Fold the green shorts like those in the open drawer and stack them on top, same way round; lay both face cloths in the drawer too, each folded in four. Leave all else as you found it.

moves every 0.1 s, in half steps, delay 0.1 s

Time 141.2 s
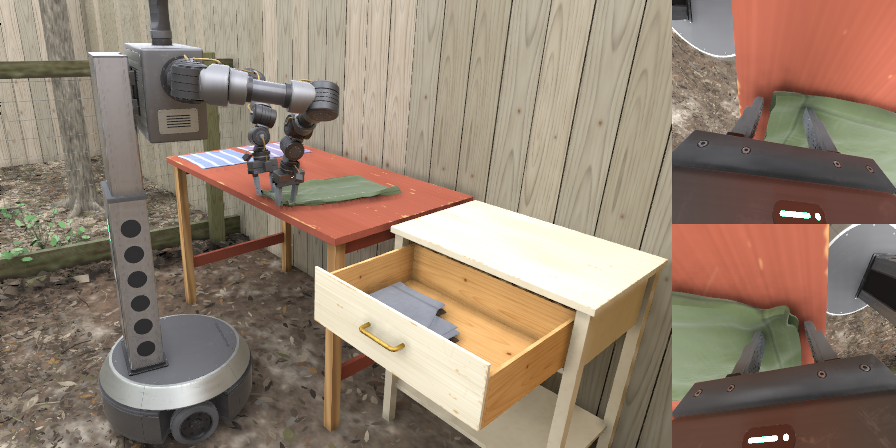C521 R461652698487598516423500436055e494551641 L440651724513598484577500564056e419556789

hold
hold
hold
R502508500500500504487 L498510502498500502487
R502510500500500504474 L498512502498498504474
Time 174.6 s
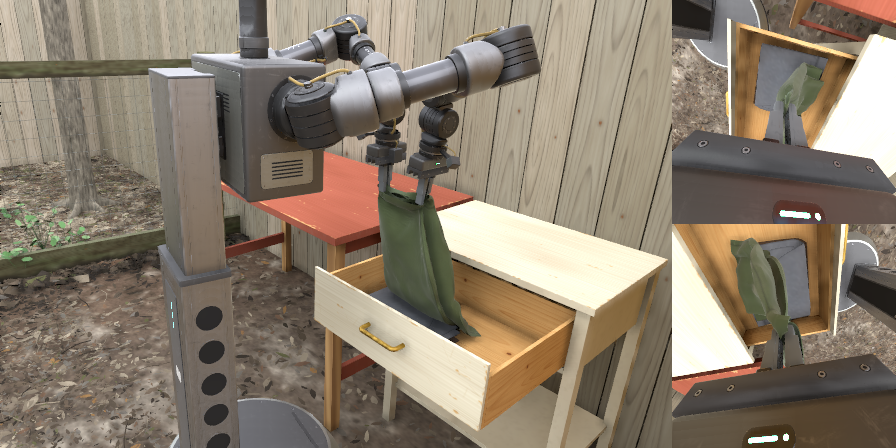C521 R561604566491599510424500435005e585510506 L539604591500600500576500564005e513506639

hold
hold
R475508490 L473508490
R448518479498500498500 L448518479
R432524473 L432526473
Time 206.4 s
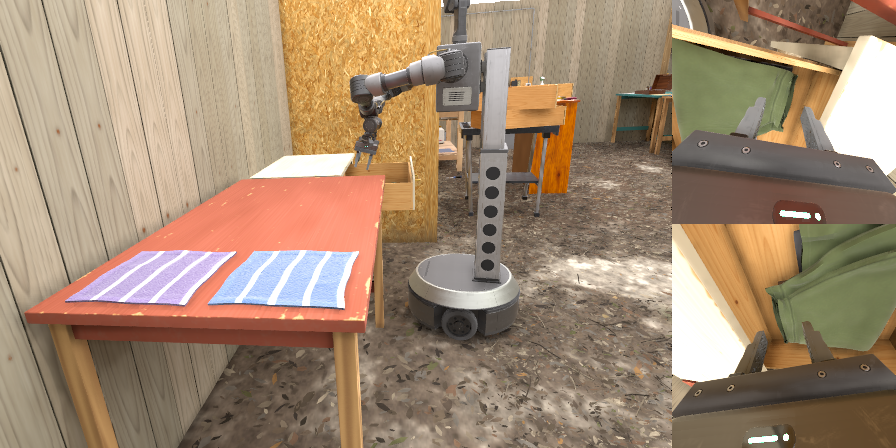C518 R533597810473595487596526486050e580501865 L527597769475597501404475513050e527501718

R549398541508502481500e507446513 L544398489499500482500e491400488
R549398541509502479500e515416520 L543398491500500480500e493410477
R547404537508502481500e514410514 L540404491499500482500e501410483
R530434526506500487500 L526438493500500487500e505430491
R515472510 L514474496e504466498
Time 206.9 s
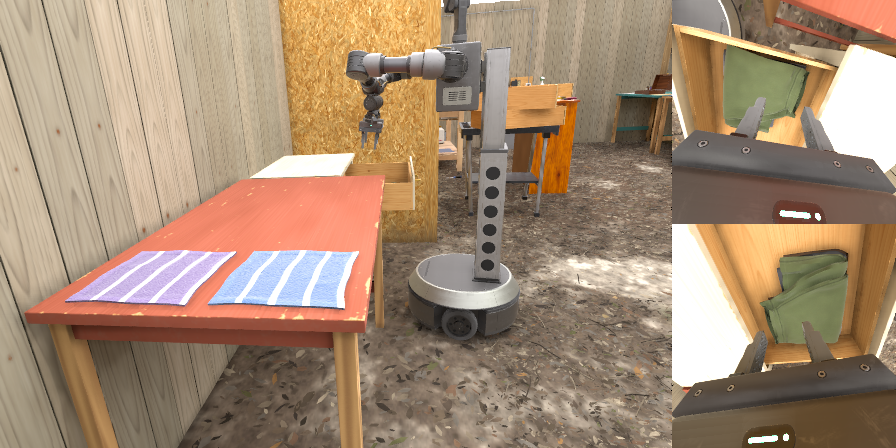C518 R544573820487599494598512486050e584480871 L537572767489599502401489513050e525476715

L503498500
hold
hold
hold
hold
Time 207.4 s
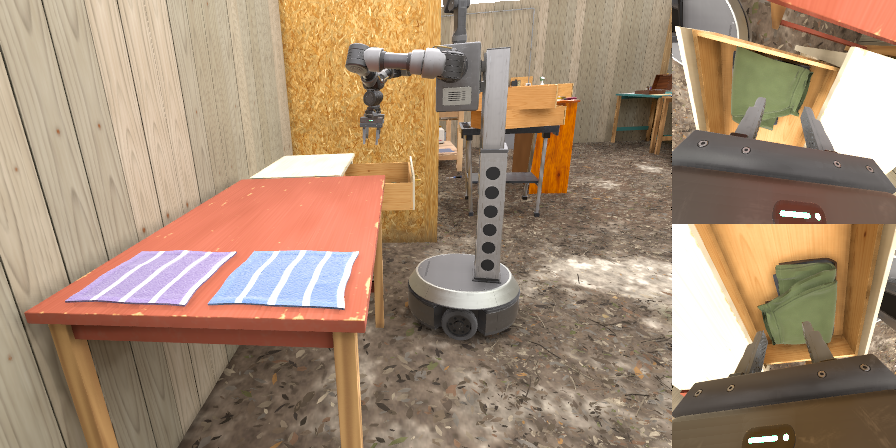C518 R546569821491599495599509486050e584477871 L538569766492600501401492513050e526472715

hold
hold
hold
R501500498 B500500501
B500500506
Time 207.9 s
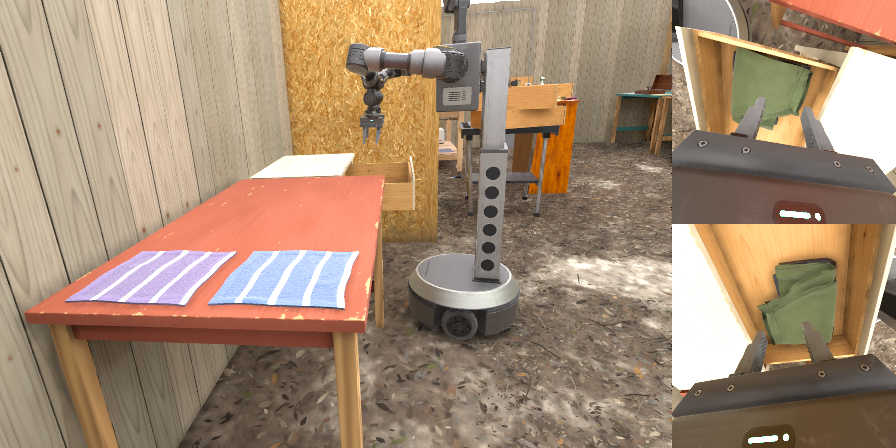C518 R546569821491599495599509486050e584477871 L539569766492600501401492513050e526472715

B500500512
B500500520
B500500526
L500500497 B500500533
R500500497 B500500539
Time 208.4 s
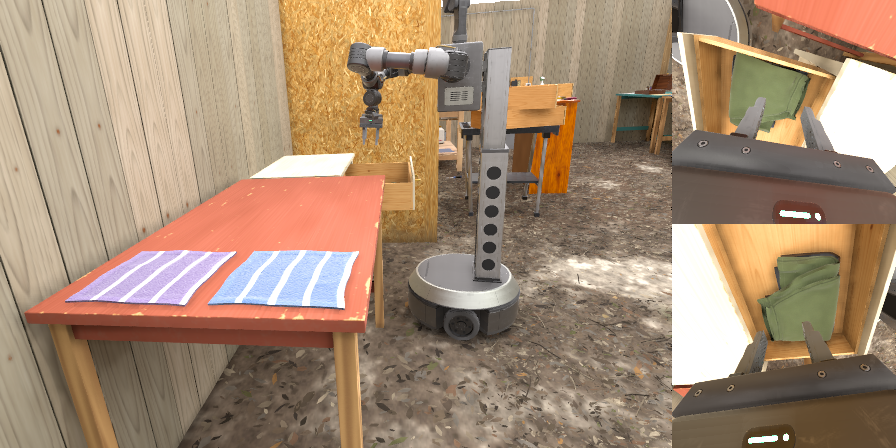C518 R542569816491599494599509491050e578477867 L538569761492600501401492508050e527472709

B500500545
B500500550
L500500497 B500500555
R498500499 B500500561
B500500566
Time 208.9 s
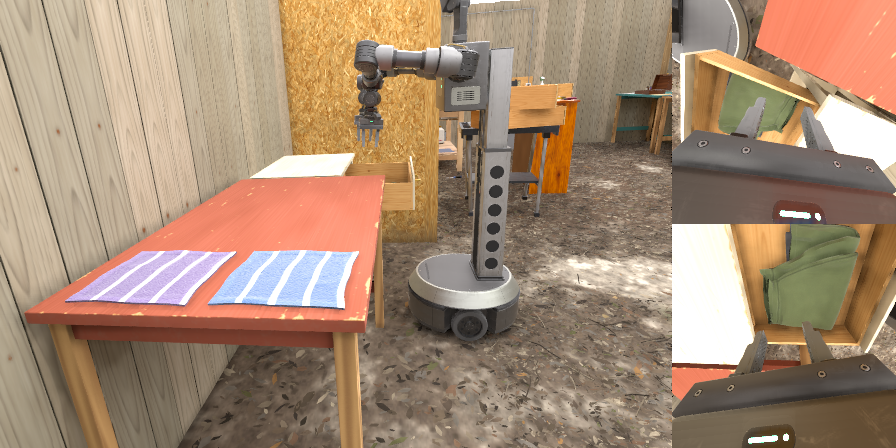C518 R532569797492599493599509508050e558477853 L536569742492600499401492492050e534472689

R500498497 B500500571
B500500575
B500500577
L501498498 B500500581
B500500584
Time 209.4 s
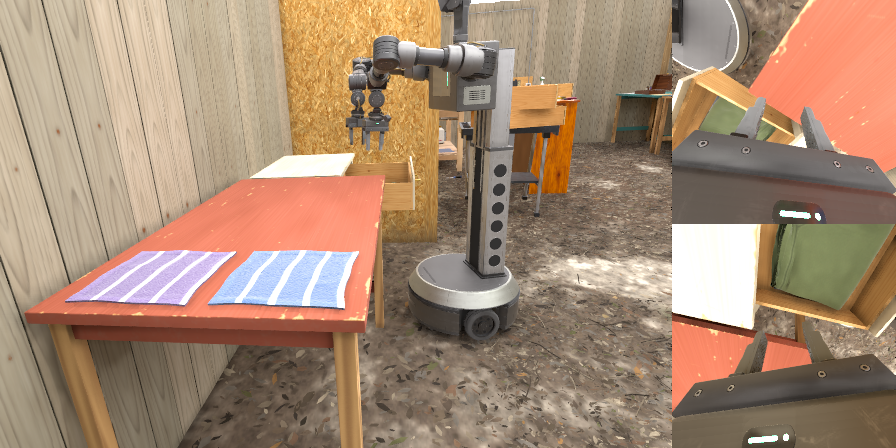C518 R521569764494599491594509532050e533477826 L540569712492600497406492467050e551472661

B500500586
R501500498 B500500588
B500500589
B500500590
B500500592
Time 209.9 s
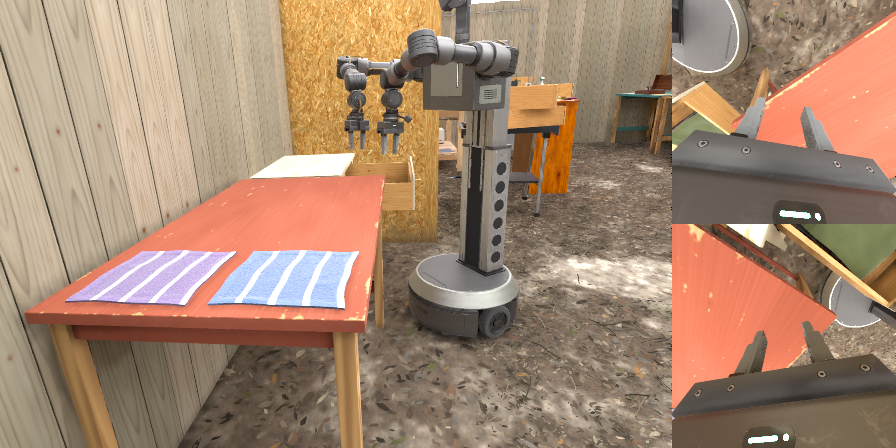C518 R521569723497599490580509560050e513477786 L554569679493600495420492440050e581472634

B500500591
B500500590
B500500589
B500500587
B500500584
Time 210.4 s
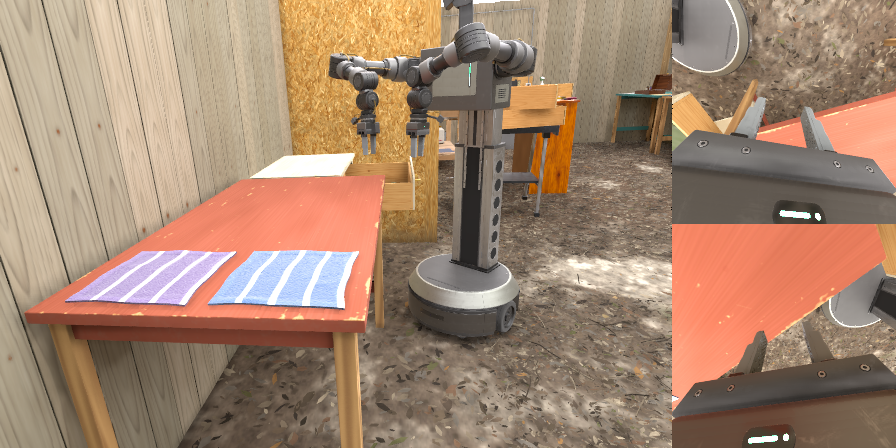C518 R533569683501599489557509582050e506477739 L579569651495600493444492418050e619472617

B500500582
B500500580
B500500576
B500500570
B500500566
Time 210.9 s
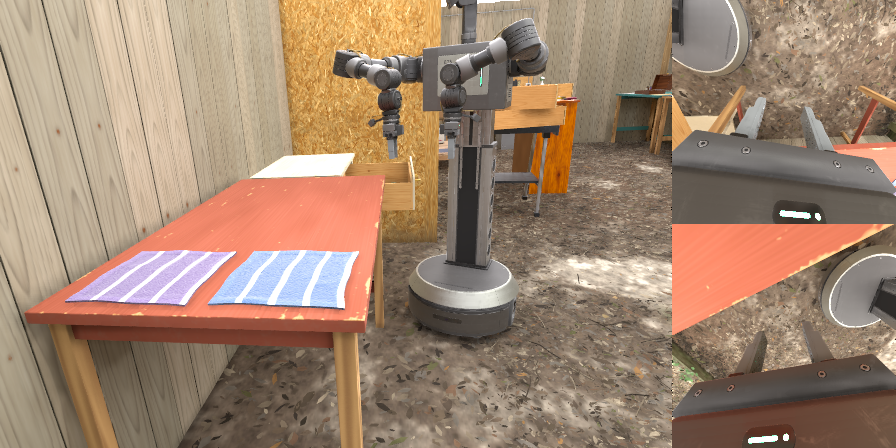C518 R555569651504599490531509595050e513477698 L607569634497600492469492405050e655472612

L499500502 B500500561
B500500557
R499500502 B500500552
B500500545
B500500539
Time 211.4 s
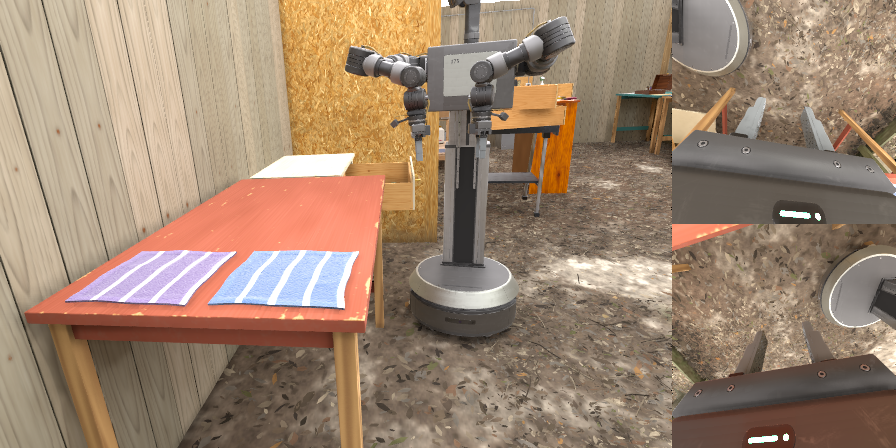C518 R577569633506599491510509599050e525477669 L631569628499600492490492401050e683472616

B500500533
R498500503 B500500527
L497500500 B500500519
B500500513
R497498500 B500500507
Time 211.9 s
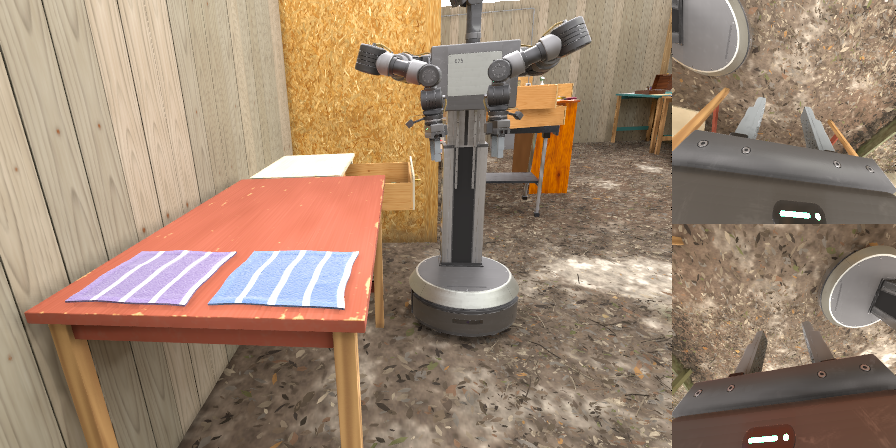C518 R589569625507599491499509600050e534477656 L644569626500600492501492400050e697472621

B501500502
B504500500
B509500499
B514500500
B519500500
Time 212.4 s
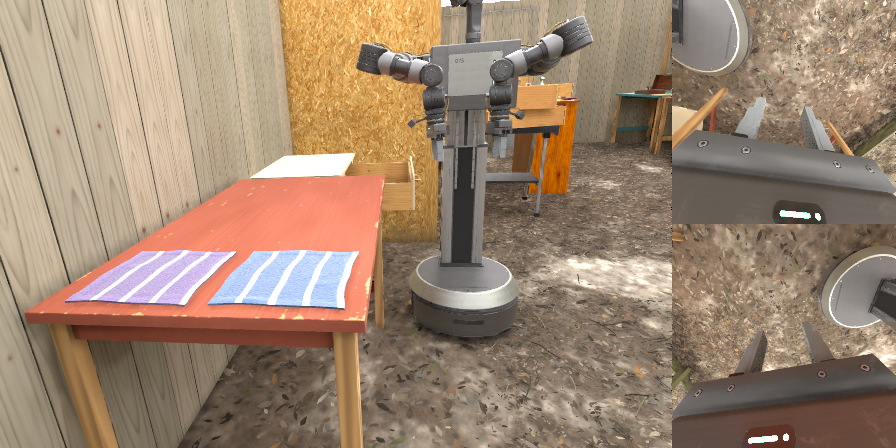C518 R590569624507599491498509600050e534477653 L645569625500600491503491400050e698472620

B523500500
B527500500
B531500500
B535500500
B539500500
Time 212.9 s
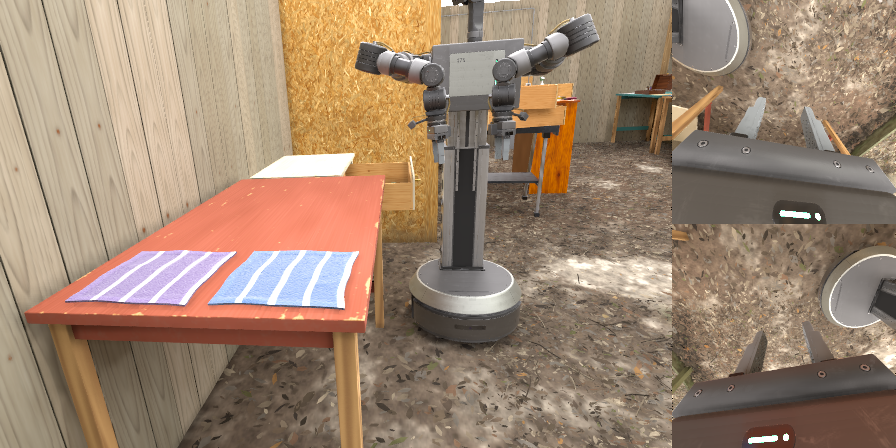C518 R588569611507599491498509600050e532477641 L643569612500600491503491400050e696472608

B542500500
B547500500
B550500500
B554500500
B557500500
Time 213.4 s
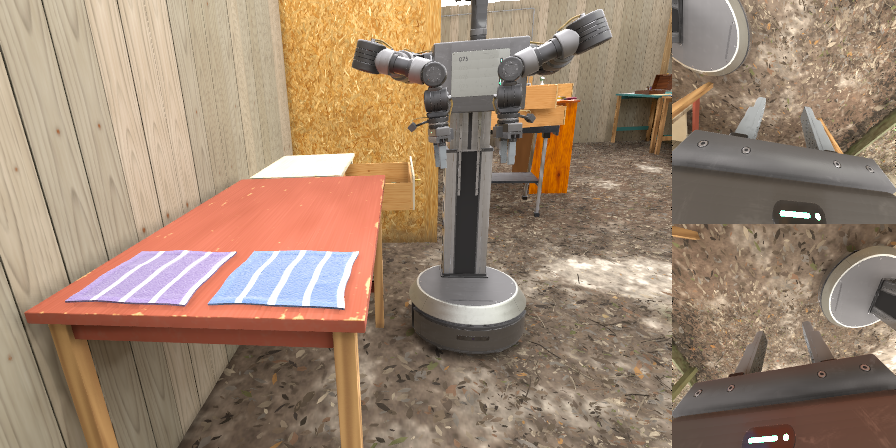C518 R584569589507599491498509600050e529477619 L639569590500600491503491400050e692472585

B561500500
B563500500
L498500499 B565500501
B568500501
B570500501
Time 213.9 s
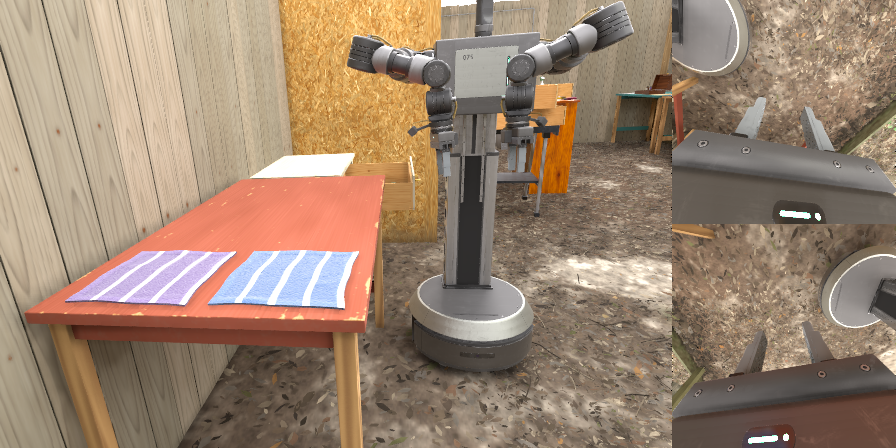C518 R579569558507599491498509600050e524477588 L635569559500600491503491400050e687472555

B572500500
B573500500
B575500500
B577500500
B577500500
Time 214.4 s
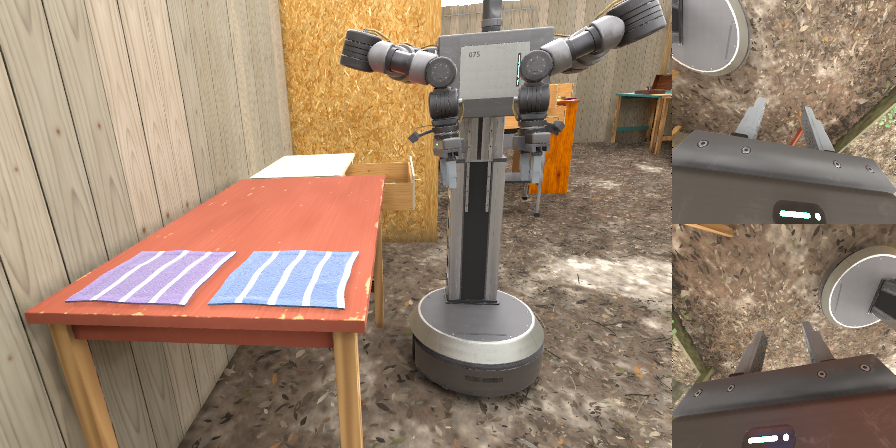C518 R574569521507599491498509600050e518477551 L629569523500600491503491400050e681472518

B579500500
B579500501
B579500501
B579500501
B580500500
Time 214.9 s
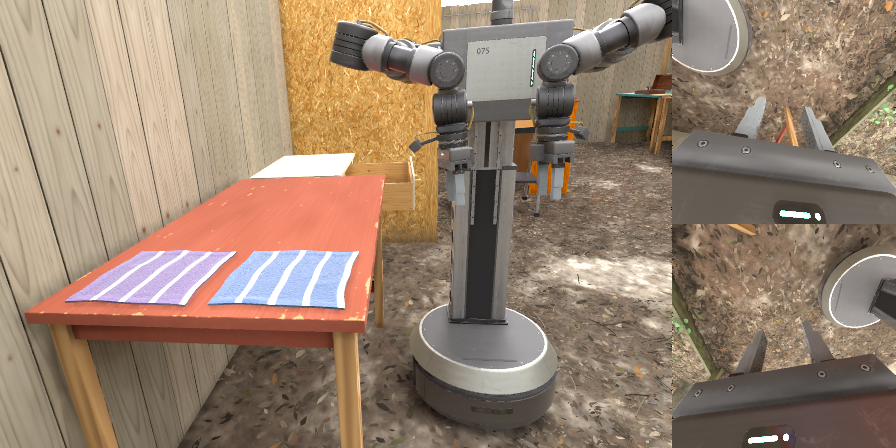C518 R567569481507599492497509600050e512477511 L622569483500600492503492400050e675472479

B578500500
B578500500
B577500500
B575500500
B573500501
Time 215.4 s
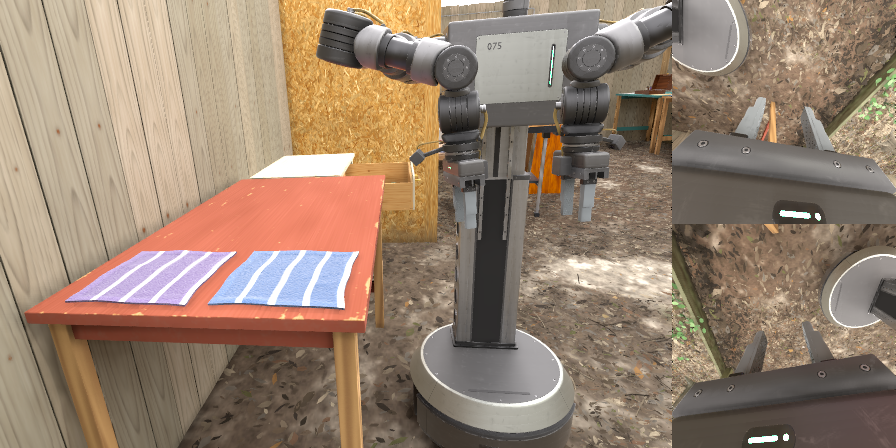C518 R561569441507599492497509600050e506477471 L616569443500600492503492400050e669472438

B573500501
B570500500
B569500500
B566500500
B564500501
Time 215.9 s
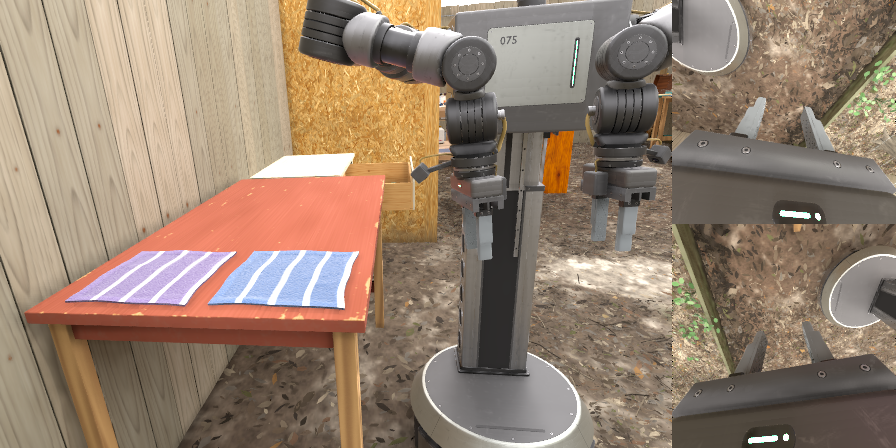C518 R556569405507599492497509600050e500477435 L611569407500600492503492400050e663472402

B560500500
B557500500
B553500500
B550500501
B547500500
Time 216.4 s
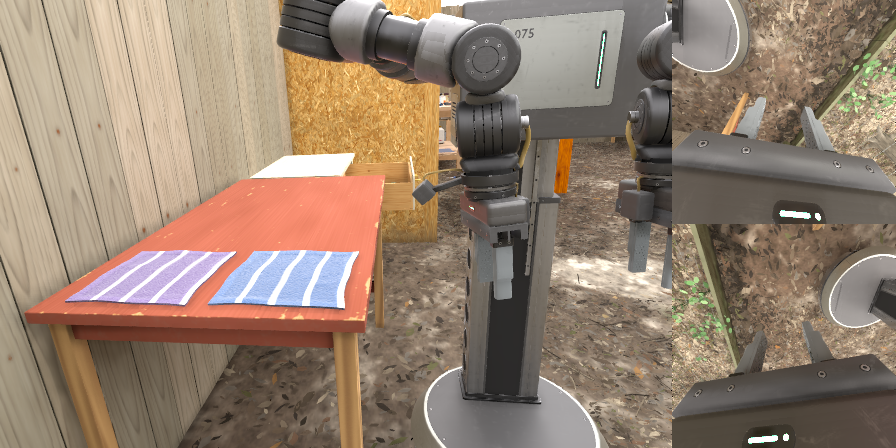C518 R551569375507599492497509600050e495477404 L606569376500600492503492400050e659472372

B544500500
B540500500
B536500500
B532500500
B527500500
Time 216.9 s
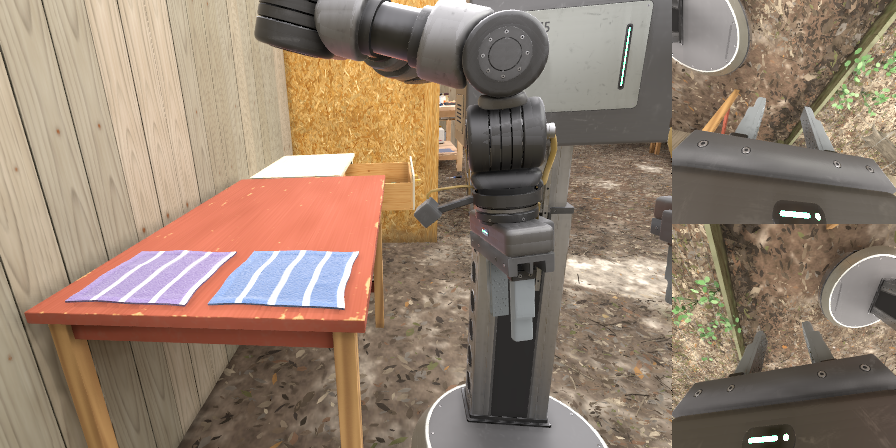C518 R548569353507599492497509600050e492477383 L603569354500600492503492400050e656472350

B523500500
B518500500
B514500500
B510500500
hold
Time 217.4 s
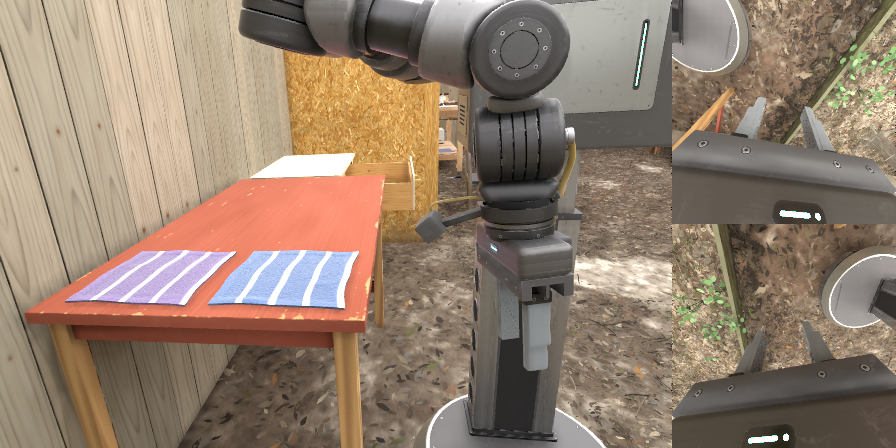C518 R546569342507599492497509600050e491477372 L601569343500600492503492400050e654472339

B502500499
B501500494
B502500487
L500500500 B502500478
R497502500 B503500471
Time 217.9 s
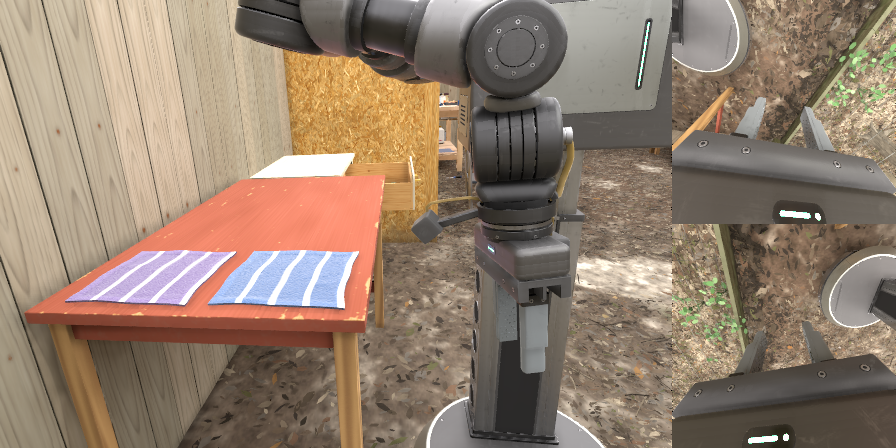C518 R544569341507599491499509600050e489477372 L599569342500600491502491400050e652472337

L497500500 B504500464
B505500457
R499500502500502500500 B505500450
L499500502500502500500 B506500444
B507500439
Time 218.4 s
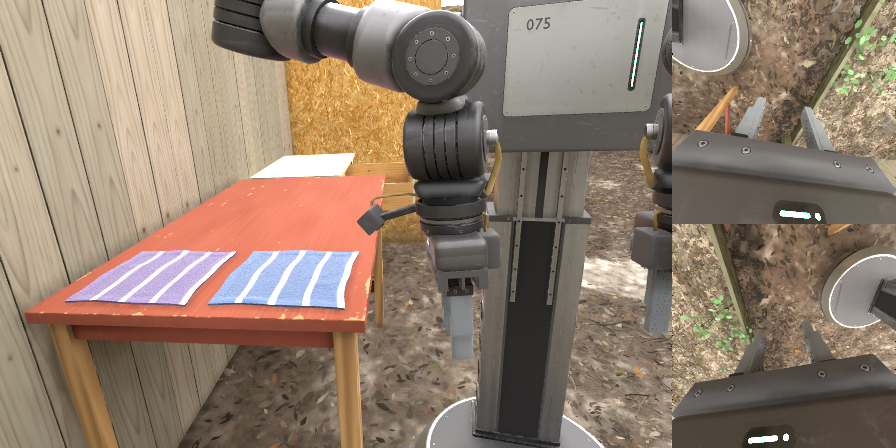C518 R529569349505599491512509599050e478477386 L583569342499600492488492401050e635472330

B508500434
B508500429
R499500502 B509500424
B509500421
L499498502 B509499418
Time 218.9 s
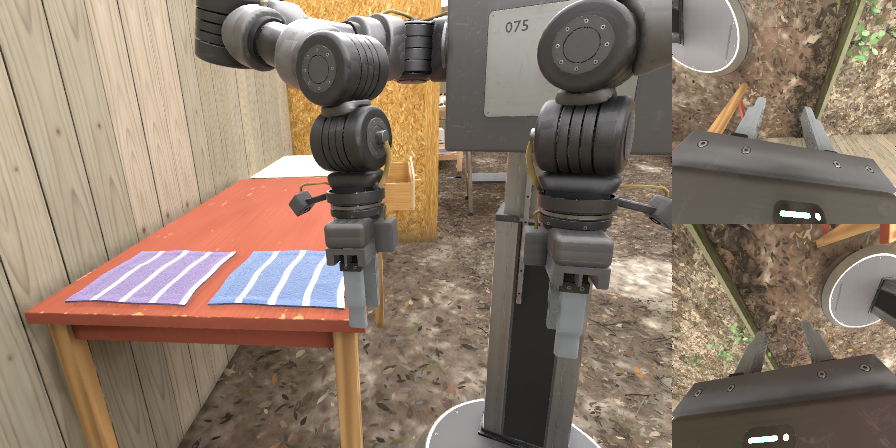C518 R504569367503599490536509593050e463477415 L555569347497600492464492407050e602472323

B509499414
B510499412
L499500502 B511499410
B511499410
B510499409
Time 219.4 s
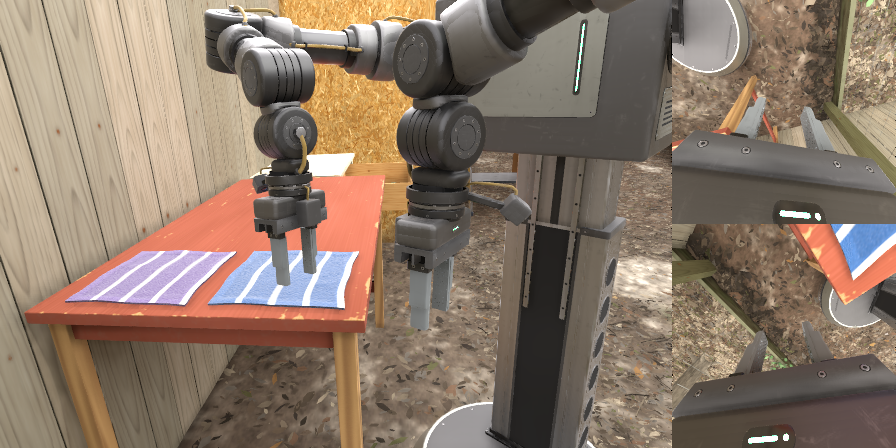C518 R480569398500599489562509578050e456477456 L523569363495600494438492422050e561472326

B510499410
R502498501 B510499411
B510499415
B509499416
B509499418
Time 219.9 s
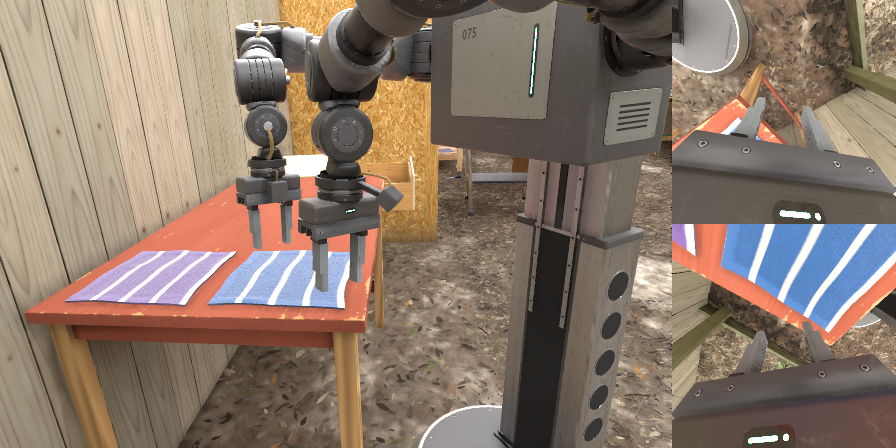C518 R465569436496599490583509555050e461477498 L496569390493600495417492445050e520472342

B509499422
B509499427
L501500498 B508499430
B507500436
B506500443
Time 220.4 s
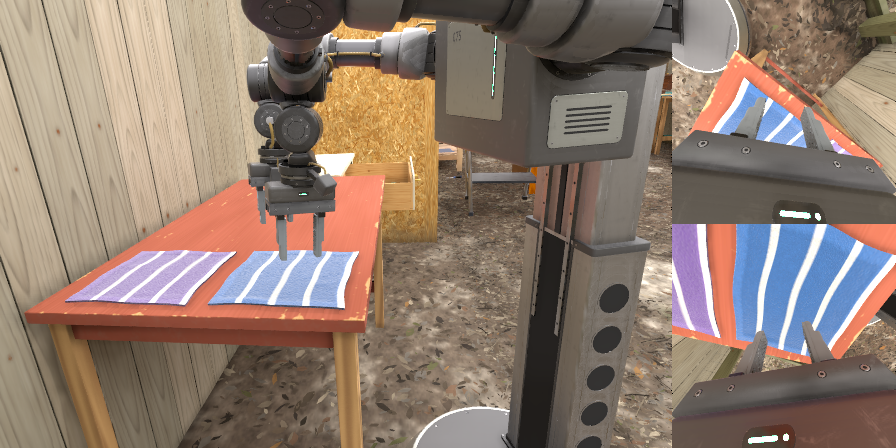C518 R463569471494599491595509530050e476477532 L480569418492600498405492470050e490472366

R502498497 L502498497 B506500448
B506500453
B505500460
R498500499 B504500468
B502500475
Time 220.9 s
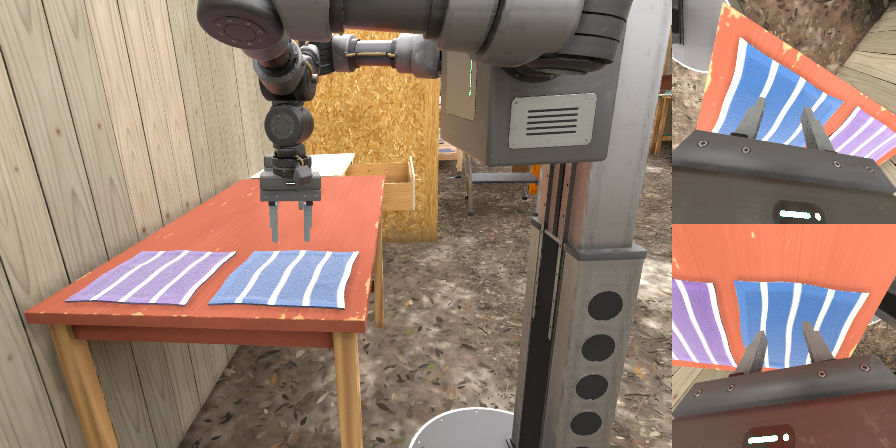C518 R467569493492599492599509512050e491477551 L474569439492600499401492488050e475472385

B502500482
R501500496 L501500496500498500500 B501500490
R500500497
hold
hold
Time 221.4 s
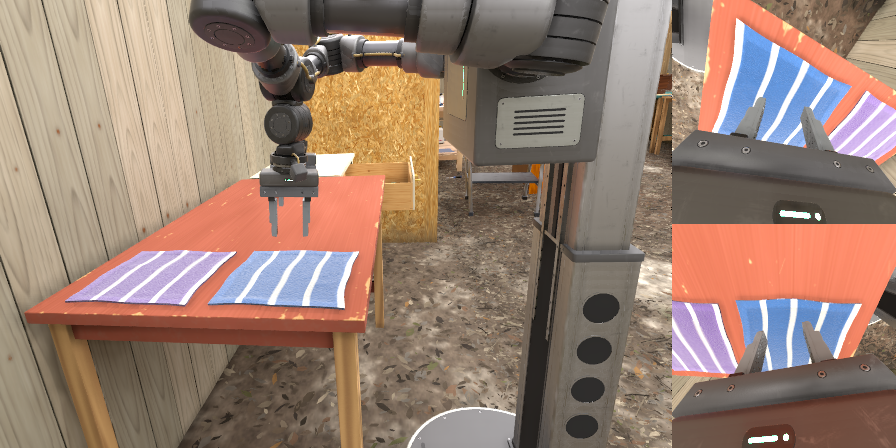C518 R469569500492599493599509506050e496477557 L473569445492600499401492492050e471472392

hold
hold
R533522488501506498488 L520522488500506497488
R564544477504512495500 L539544472499512494500
R586558468505514494500 L554558461499516494500
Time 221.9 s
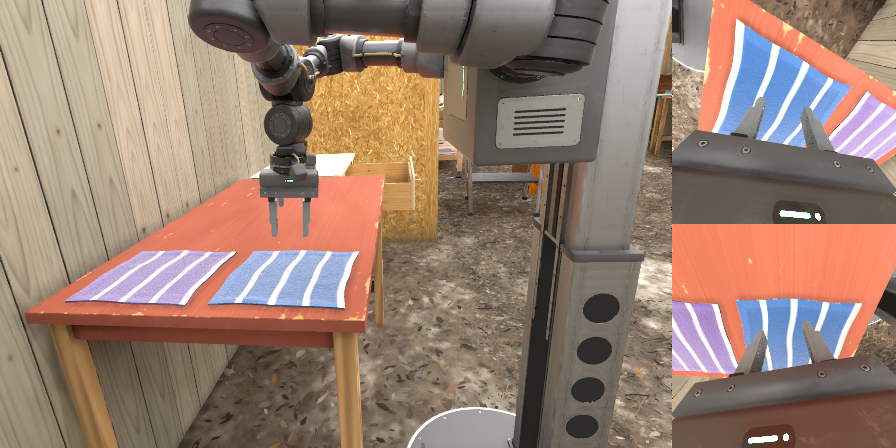C518 R470570499492599493599509505046e496478556 L474570444492600499401492493050e471473391

R584556467505516494500 L554556461499516494500
R587556467503516492500 L554556464501516493500
R585556470503516492500e481546452 L552556467501516493500
R583556471505516494500 L552556467499516494500
R581556472505514494500 L552556467499516494500
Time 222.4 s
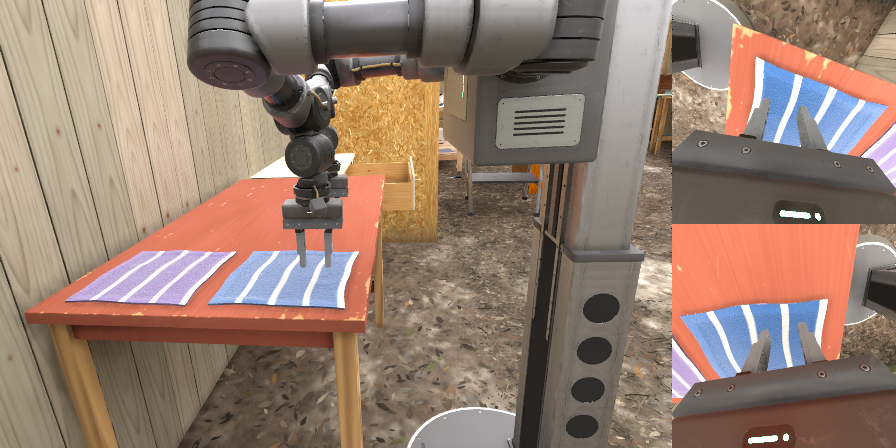C518 R491584491497600498600503492038e491490548 L487584435497600500400497507038e470485386

R553548481 L534548476
R522538492501504498500 L514538488501504498500e502528497
R503534500 L501534498
R500534503 L498532503
R502534501 L500534503
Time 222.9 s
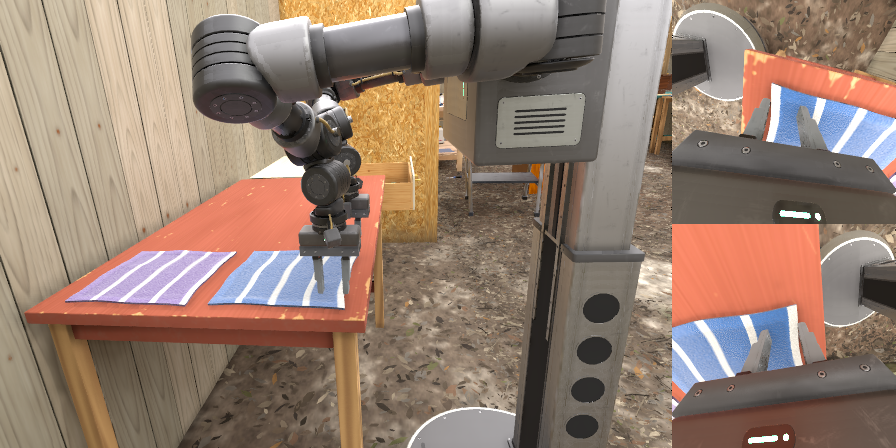C518 R502595487499600500599501485038e489500540 L494596430500600500401500514038e470494384

R498530499 L500530500
R500520497 L501520498
hold
hold
R500506500
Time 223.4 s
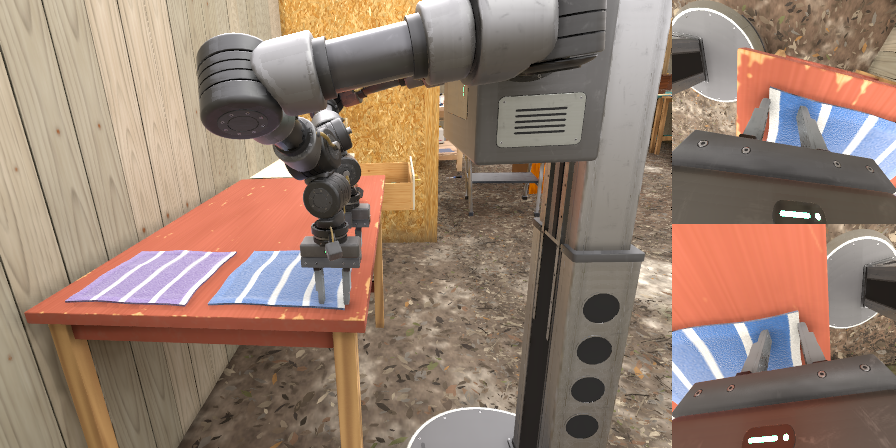C518 R502601488499600500599501485038e490505540 L494601431499600500401499514038e471499385

hold
R500508500500500497490 L500508497498500499490
R500510500 L500512497
R500512500500500497490 L500512497498500496490
R500512500500500497490
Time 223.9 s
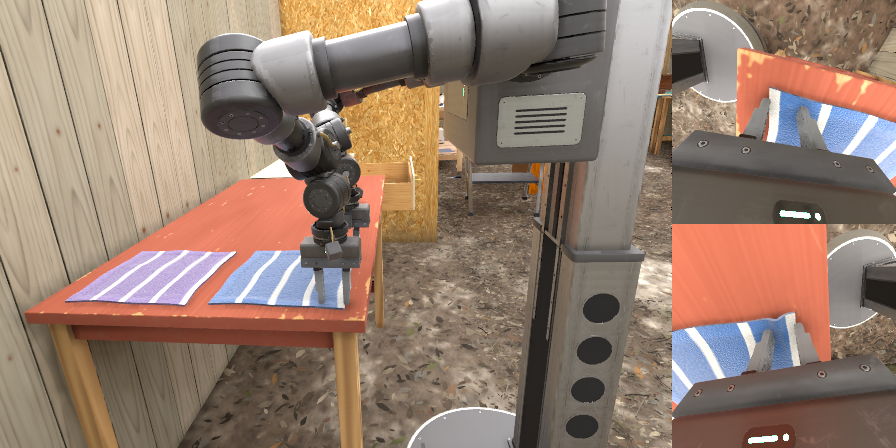C518 R502601487500600500599500485029e490505540 L494601431499600500401499514038e471499385

R500512500500500497490 L500512497500500497490
R502512501500500497495 L500512497498500499490
R502512501 L500512497498500499494
hold
hold
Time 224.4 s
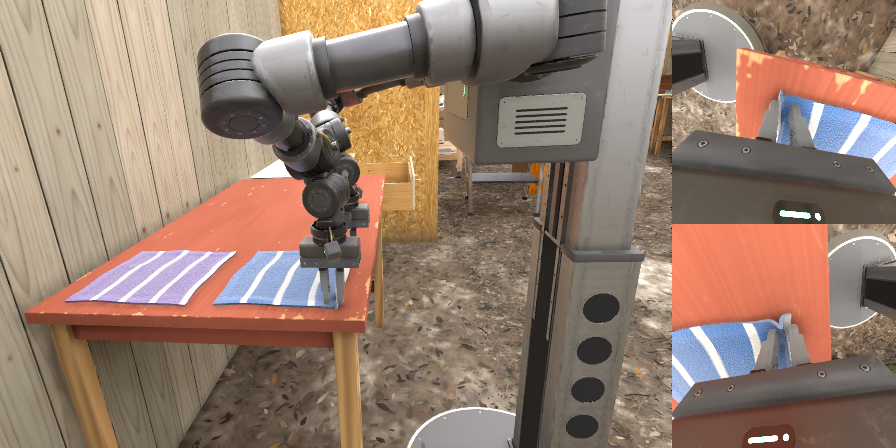C518 R502601487500600500599500485015e490505540 L494601431500600500401500514016e471499385

hold
R502512501500500497492 L501512498500500497492
R502512501500500497492 L501512498498500499492
L500514497
hold
hold
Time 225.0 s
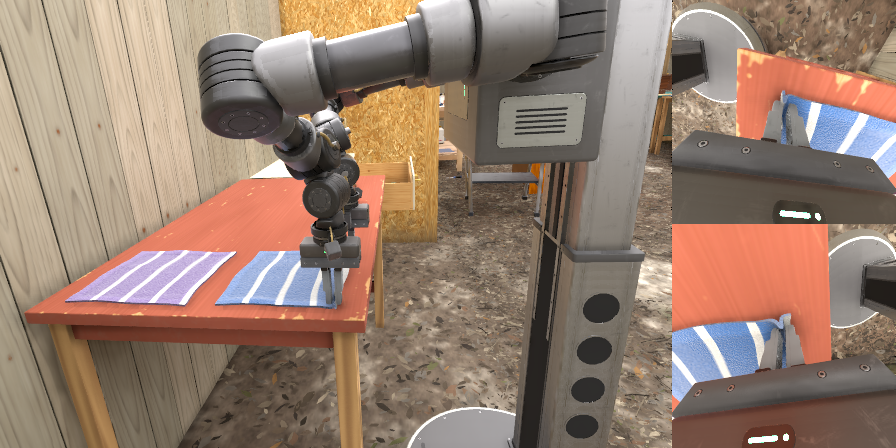C518 R502601487500600500599500486007e490505541 L494601431500600500401500515008e471499385

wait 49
R489492504 L486492499
R475472509 L470472502501500498500
R463454509 L458456505501500498495
R463448509 L459448506
R457450509500500497500e497446510 L455452508500500497500
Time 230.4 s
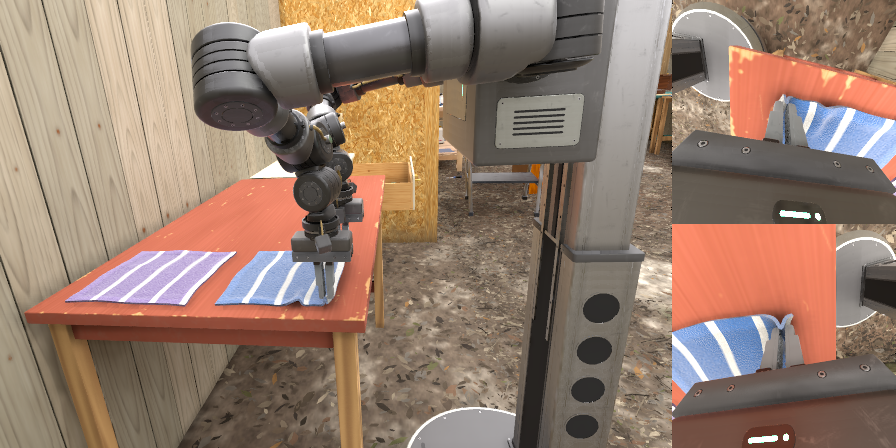C518 R498596488501600500599499485006e490500542 L489596431501600500401501515003e470494383

R447458512499500494500e498452509 L447458509499500494500e498456499
R440462511499500492500 L440462509499500492500
R439464510497500490500 L439462510497500490500
R439464513499500492500 L439464510499500492500
R442466513499500492500 L440468511499500492500
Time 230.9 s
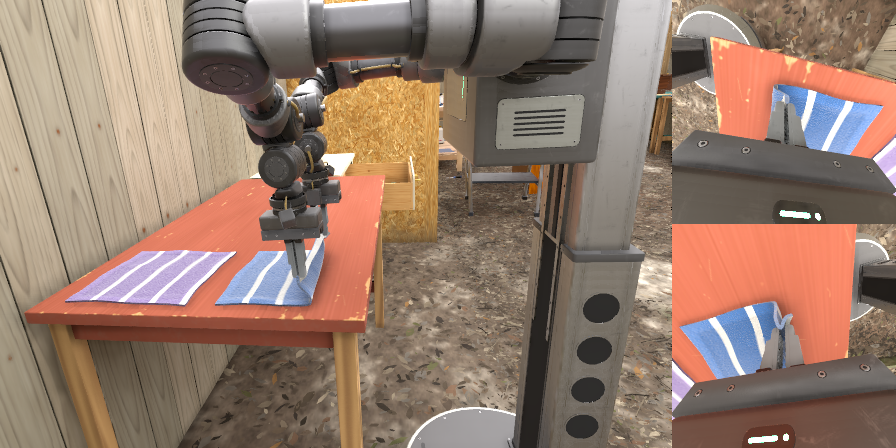C518 R485586491506600499599494485006e490490545 L476586433506600499401506515003e470484382

R445490512500500490500 L441492510499500492500
R446520511500500490495 L444520510497500490500
R447540512499500489500 L444538510499500489500
R447542512499500489500 L444540510499500489500
R449540513499500489500 L444540510499500489500
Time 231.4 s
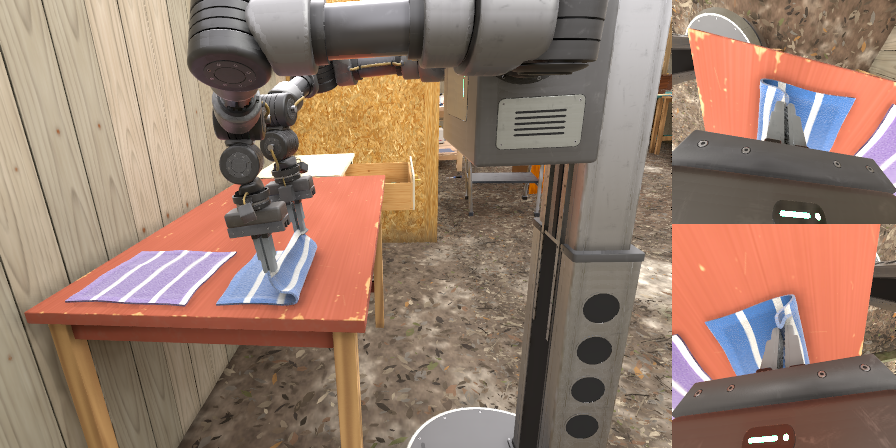C518 R471585494514599498598486486004e489489542 L462585436514599498402514515003e470485387

R451538510499500489500 L447540509497500490500
R453538509499500492500 L451540507497498490500
R454540507499500492500 L455540505498500493500
R455540508501500493500 L455540503498500493500
R459538506501500493500 L458538502498500493500
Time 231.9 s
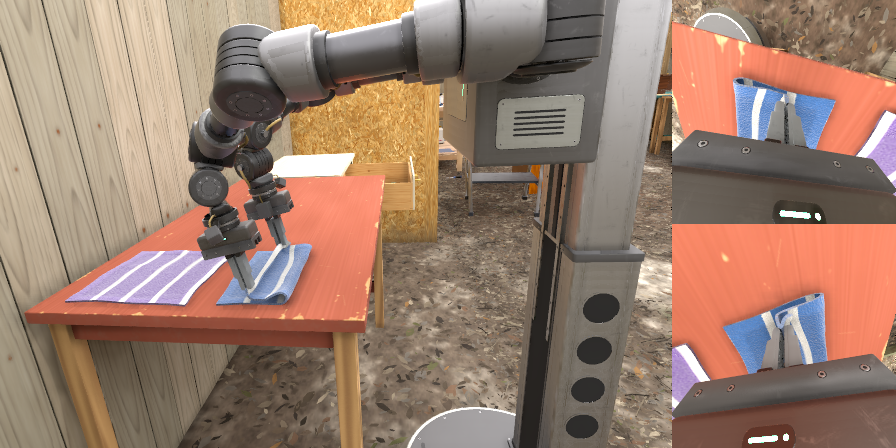C518 R459595496523597497596477486004e486496530 L449595438524597497404524514002e472495403

R473522505 L472522503e534554570
L486508504e520526533
R496504502 L494508501e506510505
Le501504498
hold
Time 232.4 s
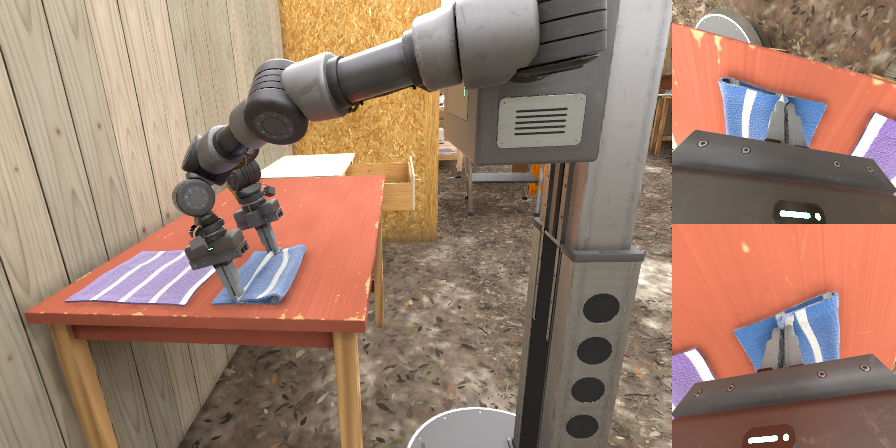C518 R454599497526596497595474486004e485501519 L444599439527596496405527514002e478504416

hold
R499502502500500500500
hold
R496502502502500501500 L491508498502500504500
R496500502502500507500 L476506501501500511500
R494496501503500512526 L466504501503500515528
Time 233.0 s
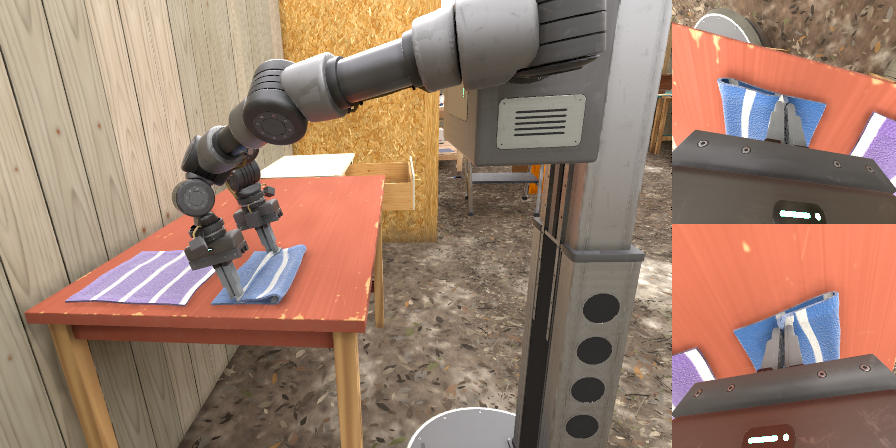C518 R454599497526596497596474486004e485501519 L443599439526596497405526514003e478504416

R494496501502500514500 L473504502500498516500
R494498501502500514525 L486504499502498514525
R494498501500500516500 L493500499502500517500
R489496501501500518500 L488498499502500520500
R475498503501500518500 L482498504502500520500
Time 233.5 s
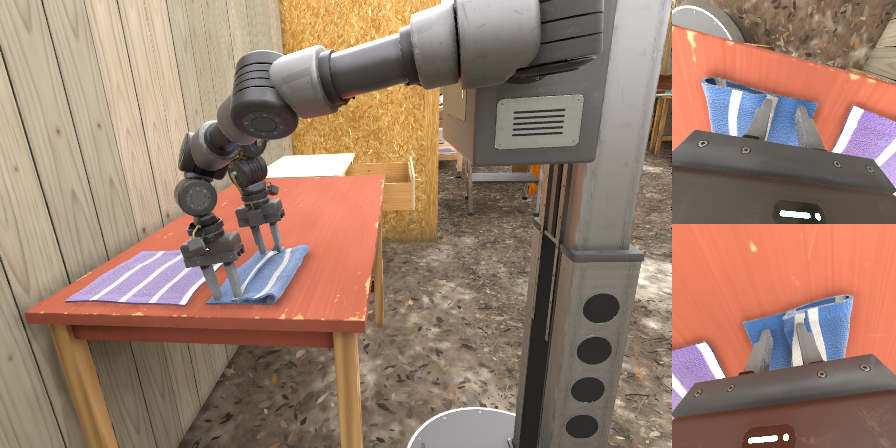C518 R452599497514599498598486486034e486499527 L439599439514599498402514514034e475501409

R463500504502500517500 L472498506502500517500
R458502505503500515500 L471500505503500515500
R455498505503500515500 L471498505503500515500
R448492505502500517500e499490492 L469492504504500518500
R449476506502500517503e500478497 L473478502502500517503
